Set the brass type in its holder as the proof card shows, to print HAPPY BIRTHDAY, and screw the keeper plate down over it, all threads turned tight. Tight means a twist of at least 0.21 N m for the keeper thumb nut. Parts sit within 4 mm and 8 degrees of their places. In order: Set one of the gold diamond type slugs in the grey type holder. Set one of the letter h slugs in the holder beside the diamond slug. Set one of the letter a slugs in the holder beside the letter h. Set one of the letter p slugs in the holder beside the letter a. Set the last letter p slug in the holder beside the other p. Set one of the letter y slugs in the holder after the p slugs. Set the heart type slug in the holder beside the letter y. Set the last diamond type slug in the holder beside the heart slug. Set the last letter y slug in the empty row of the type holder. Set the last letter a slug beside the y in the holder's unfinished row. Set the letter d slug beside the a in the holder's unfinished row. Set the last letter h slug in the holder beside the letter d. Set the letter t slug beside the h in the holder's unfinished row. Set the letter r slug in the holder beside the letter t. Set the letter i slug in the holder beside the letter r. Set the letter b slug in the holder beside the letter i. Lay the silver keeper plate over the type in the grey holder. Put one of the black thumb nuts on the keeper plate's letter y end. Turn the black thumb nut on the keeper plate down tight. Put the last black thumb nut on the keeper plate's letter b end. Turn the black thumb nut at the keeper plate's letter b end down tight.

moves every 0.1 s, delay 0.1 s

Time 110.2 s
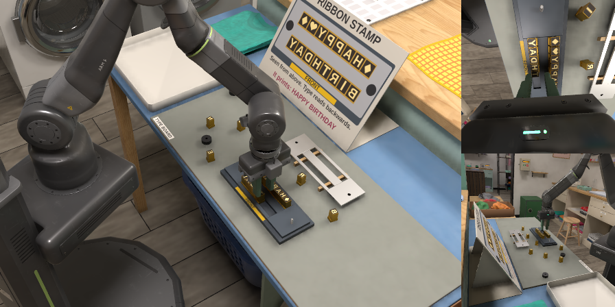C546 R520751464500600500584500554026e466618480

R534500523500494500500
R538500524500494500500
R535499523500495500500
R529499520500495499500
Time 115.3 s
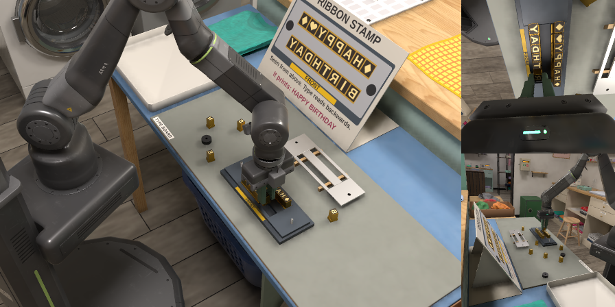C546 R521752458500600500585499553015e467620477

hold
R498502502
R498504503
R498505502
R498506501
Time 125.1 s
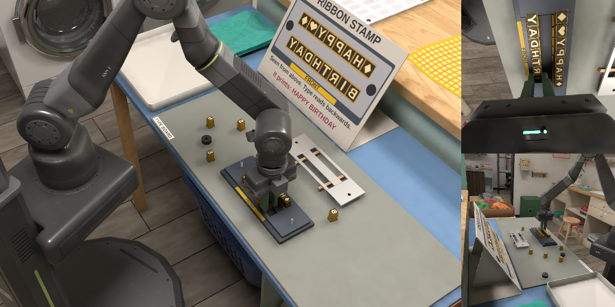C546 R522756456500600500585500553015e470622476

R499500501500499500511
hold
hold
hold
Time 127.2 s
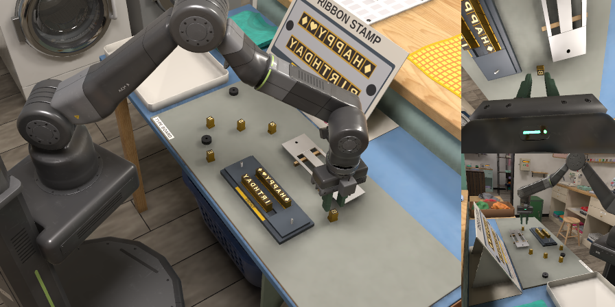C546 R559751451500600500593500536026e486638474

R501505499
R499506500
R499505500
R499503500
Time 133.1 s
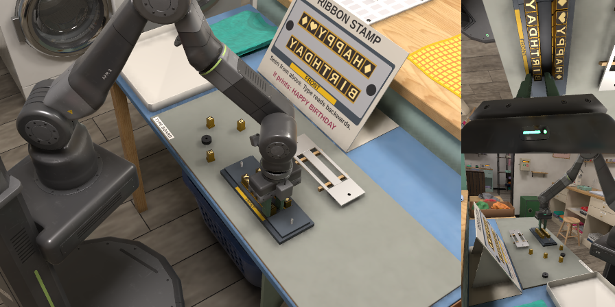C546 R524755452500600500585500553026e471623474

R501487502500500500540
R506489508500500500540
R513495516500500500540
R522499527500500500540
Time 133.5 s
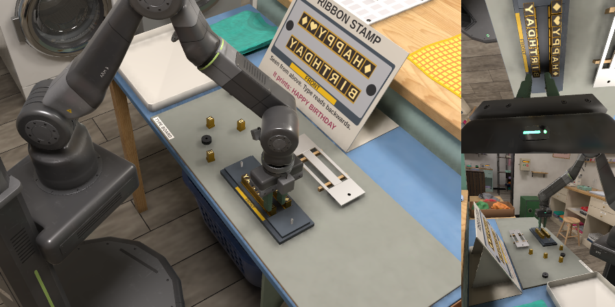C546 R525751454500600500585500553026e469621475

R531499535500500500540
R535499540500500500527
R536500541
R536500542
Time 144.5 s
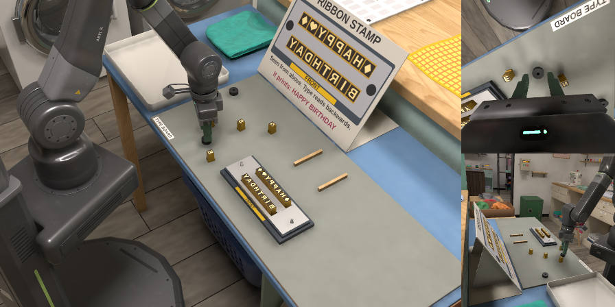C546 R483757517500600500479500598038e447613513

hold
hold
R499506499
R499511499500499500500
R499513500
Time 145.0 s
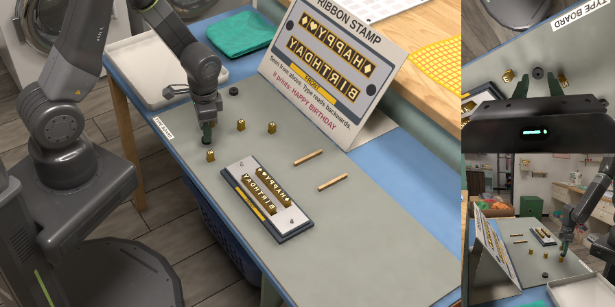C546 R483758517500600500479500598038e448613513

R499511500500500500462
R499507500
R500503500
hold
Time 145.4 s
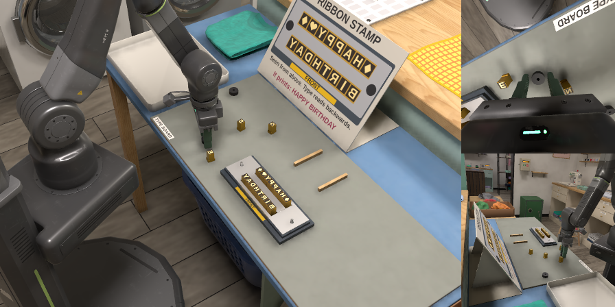C546 R483763517500600500479500598038e452617516

hold
hold
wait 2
R499494500
R499486499
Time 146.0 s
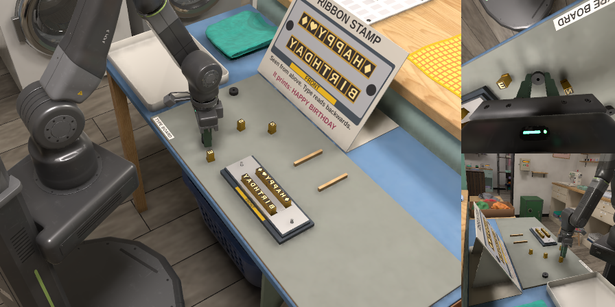C546 R483763517500600500479500598026e453617516

R499474499500499500500
R500467498500498500500
R505473493500493500500
R510485487500486500500
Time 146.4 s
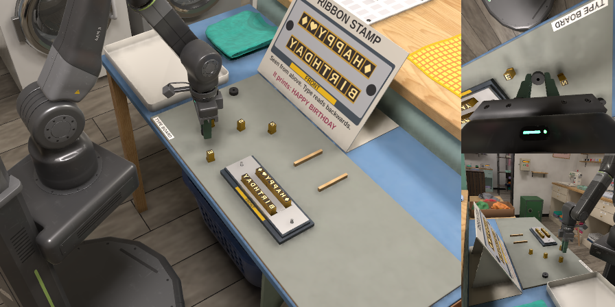C546 R483753517500600500477500597026e445611510

R516494480500477500500
R521498474500470500500
R524500471500467500500
R525500470499466500500
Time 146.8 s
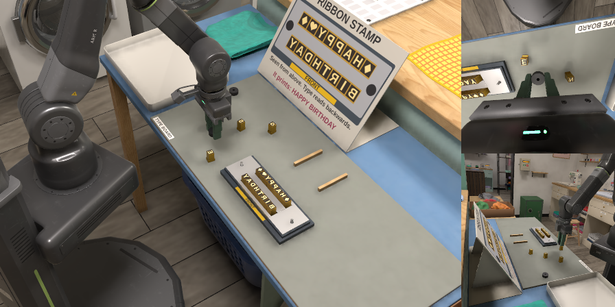C546 R490749509500600501448499585026e446609504

R524500470499466499500
R523499471500466499500
R520499475500470500500
R516499480499476500500
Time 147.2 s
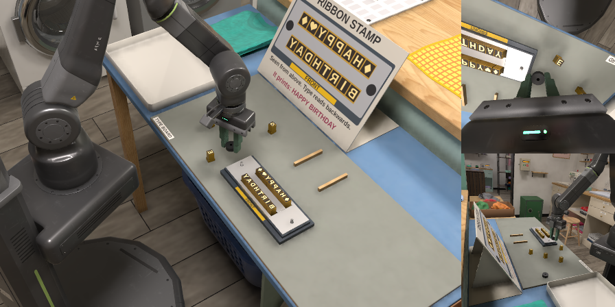C546 R501749496500600501413499549026e453612497

R510500488499485499500
R504501494500493499500
R501503498500497500500
R500505499
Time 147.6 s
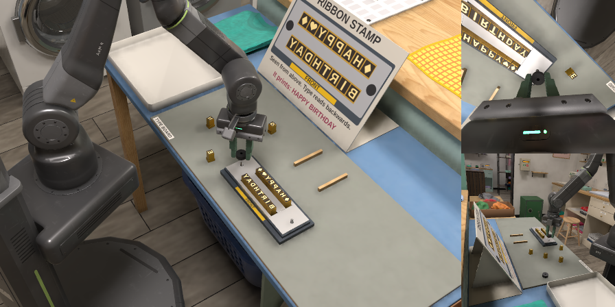C546 R506750490500600500403500526026e456613494

R499505500
hold
R499501500
R499500500
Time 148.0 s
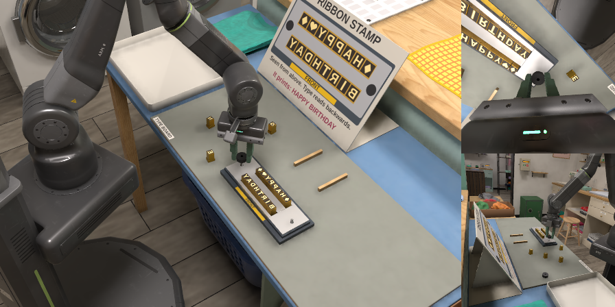C546 R507752490499600500403499525026e458614495

hold
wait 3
R499500501
hold
hold
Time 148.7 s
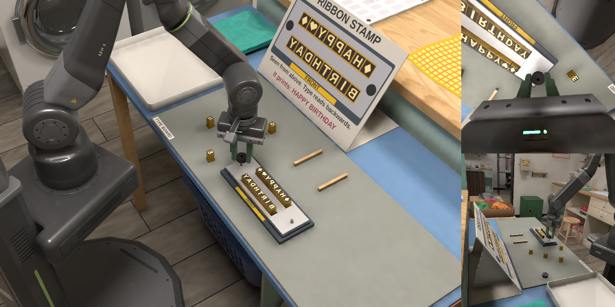C546 R507752490499600500403499525026e458614495

hold
R499501500
R499502500
R499503500
R499503500
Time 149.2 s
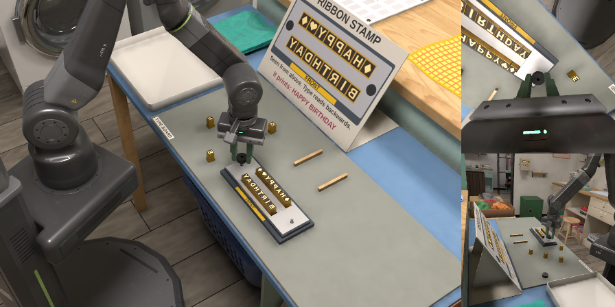C546 R507752490499600500403499525026e459615495

R499503500
R499503500
R499504501
R499504501
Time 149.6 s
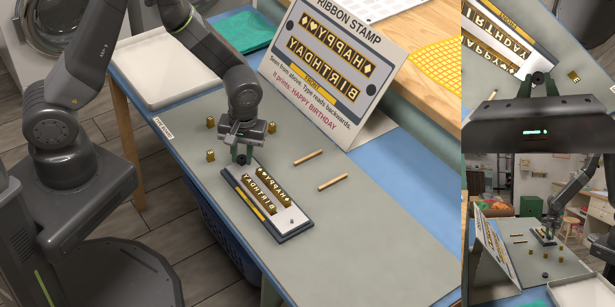C546 R507754490499600500403499525026e460616495

R499502501500500499500
R499501501
R499500501
hold
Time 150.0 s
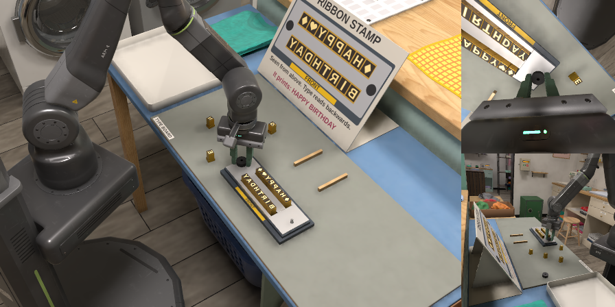C546 R507755490500600500403500525026e461616496

hold
R499500501500523500500
R499500501500545500500
R499500501500553500500
R499500501500554500500
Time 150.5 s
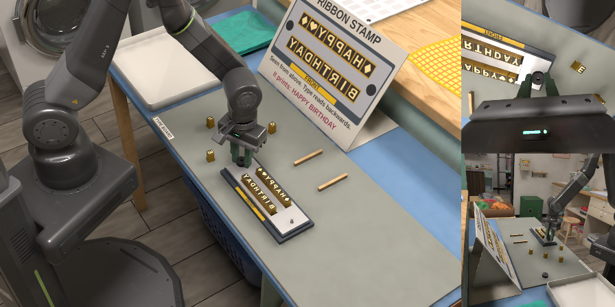C546 R507755490500600500422500562026e461616496

R499500501500554500500
R499500501500554500500
R499500501500555500500
R499500501500555500500
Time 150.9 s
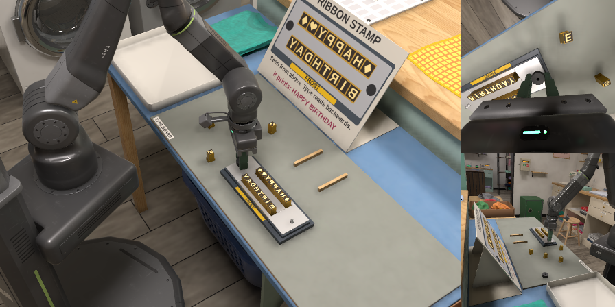C546 R507755490500600500490500600026e461616495

R499500501500554500500
R499500501500554500500
R499500501500554500500
R499500501500554500500
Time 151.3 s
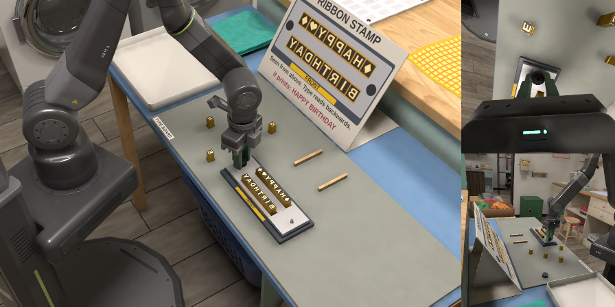C546 R507755490500600500565500576026e461616495

R499500501500555500500
R499500501500555500500
R499500501500554500500
R499500501500554500500
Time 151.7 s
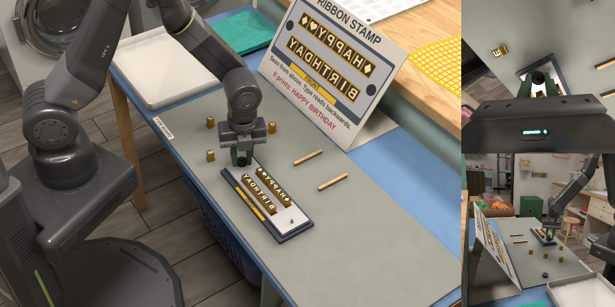C546 R507755490500600500600500505026e461616495

R499500501500554500500
R499500501500554500500
R499500501500555500500
R499500501500551500500
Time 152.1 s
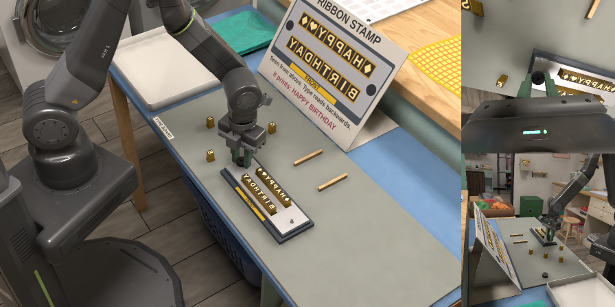C546 R506755490500600500573500432026e461616495

R499500501500532500500
R499500501500512500500
hold
hold
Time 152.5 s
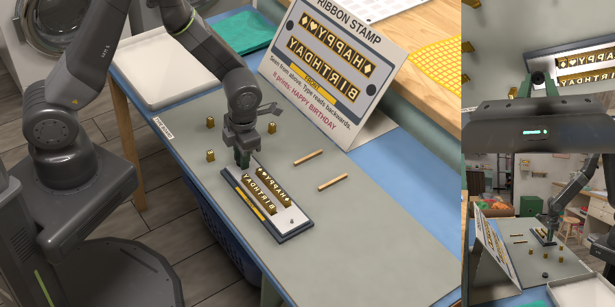C546 R506755490500600500542500409026e461616495

R499500501500500500510
hold
hold
hold
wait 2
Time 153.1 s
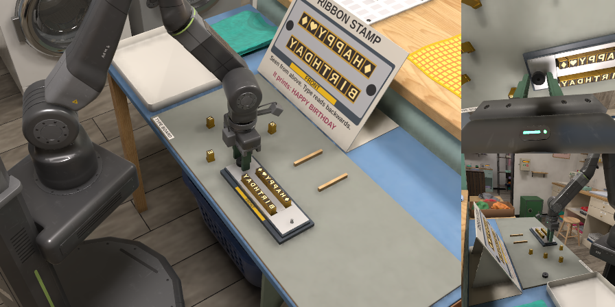C546 R506756490499600500542500409036e461616496

R499499500500497500500
R499499500500478500500
R500499500500457499500
R500499500500447499500
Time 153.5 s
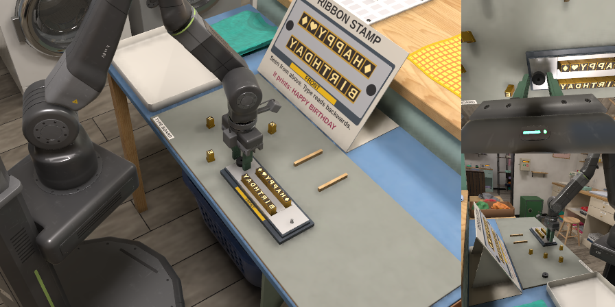C546 R506756490500600500562500421036e461616496

R499499500500445500500
R499499500500445500500
R499500500500445500500
R498500500500445500500
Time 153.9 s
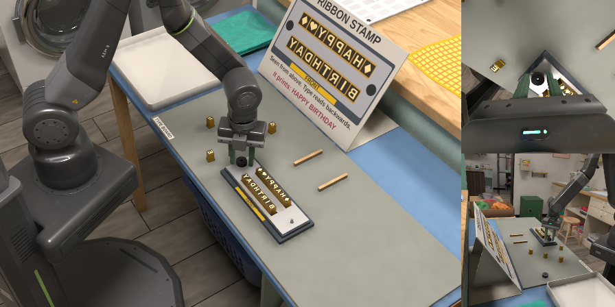C546 R507755490500600500600500491036e461616496

R498499500500445500500
R499499500500445500500
R499499500500445500500
R499500500500445500500
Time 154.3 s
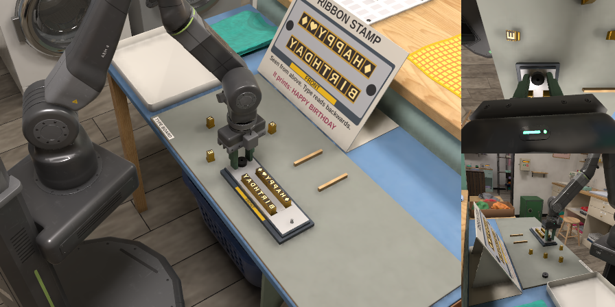C546 R507755490500600500574500567036e461616496

R499499500500445500500
R499499500500446500500
R499499500500446500500
R499500500500445500500
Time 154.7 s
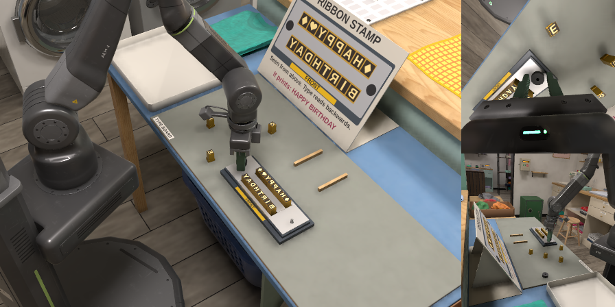C546 R507755490500600500501500600036e461616495

R499500500500445500500
R499499500500445500500
R499499500500445499500
R499499500500445499500
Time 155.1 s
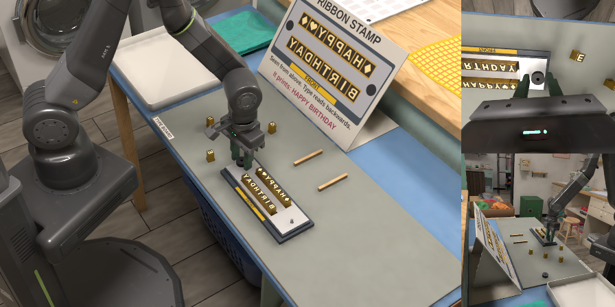C546 R507755490500600500427499569036e461616495

R499499500500445500500
R499499500499445500500
R499500500500445500500
R499500501500445500500
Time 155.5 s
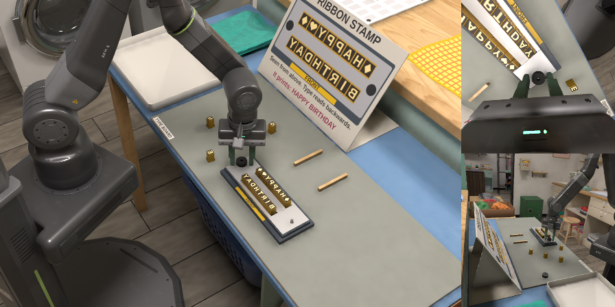C546 R507755490500600500400500493036e461616495

R499499500500446500500
R499499500500446500500
R499499500500445500500
R499500500500445500500
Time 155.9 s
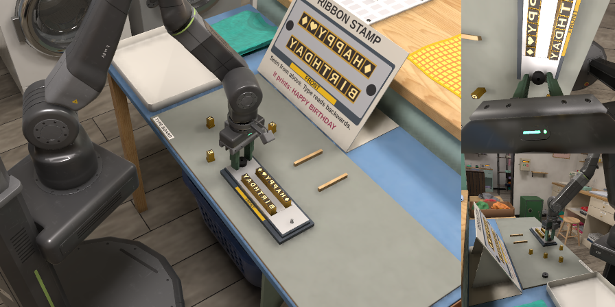C546 R507755490499600500437500423036e461616496

R499499500500449500500
R499499500500468500500
R499499500501488499500
hold
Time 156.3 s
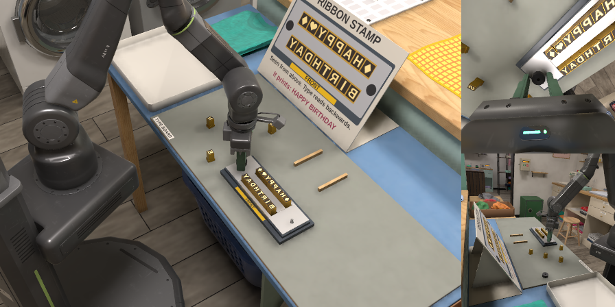C546 R507755490500600500491500400036e461616496

R499499500500501500465
hold
hold
R499500500
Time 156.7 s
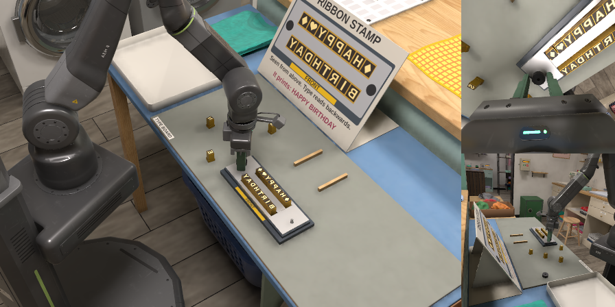C546 R507755490500600500491500400036e461616496

hold
hold
R499500501500503500500
R499500501500522500500
R499500501500543500500
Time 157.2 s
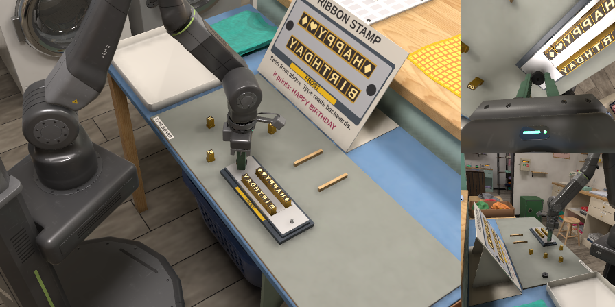C546 R507755490500600500489500401026e461616496

R499500501500554500500
R499500501500556500500
R499500501500556500500
R499500501500555500500
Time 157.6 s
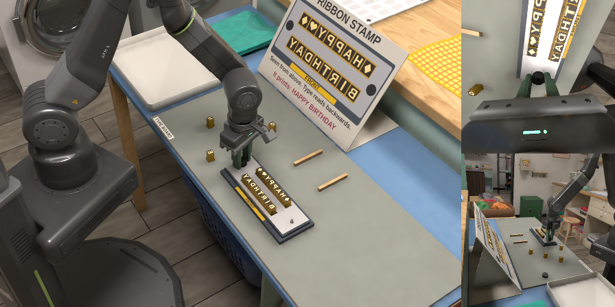C546 R507755490500600500427500432026e461616495

R499500501500555500500
R499500501500556500500
R499500501500556500500
R499500501500556500500
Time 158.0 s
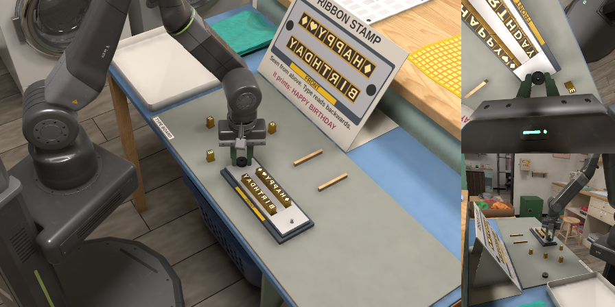C546 R506755490500600500400500508026e461616495

R499500501500556500500
R499500501500556500500
R499500501500555500500
R499500501500555500500
